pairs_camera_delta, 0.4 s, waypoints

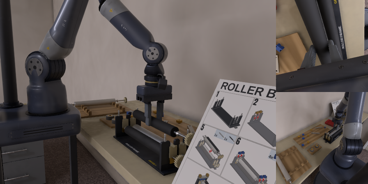R 53 97 831, -1 99 17, -87 7 -48, 32. Base. Camera 337, 0 -99 -17

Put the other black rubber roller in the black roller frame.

position x=+0 y=+8 z=+1 rotation rx=+0.0 ry=-0.5 rz=-0.1 grip=-12 | base forward=+0 left=+0 turn_left=+0.0
